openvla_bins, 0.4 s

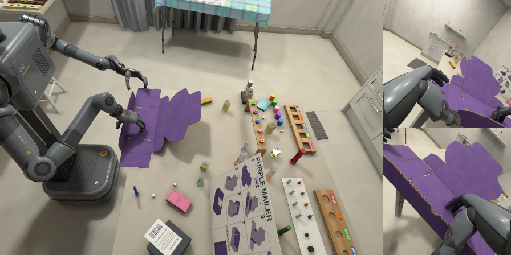R -310 -5 1129, -17 63 76, 97 -3 23, 96, tips 16 -18 119, 28 99 125, 6 102 124, -17 93 121. L -313 -240 1262, 33 92 -22, -92 26 -29, 79, tips 16 1 124, 28 -94 125, 6 -95 125, -17 -95 121. Base. Camera 941, 6 -60 -80

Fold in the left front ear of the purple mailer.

128 128 128 128 128 128 255 128 128 128 128 128 128 128 128 128 128 128 128 131 149 115 129 122 118 211 128 128 128 128 128 128 128 128 128 128 128 128 128 128 128
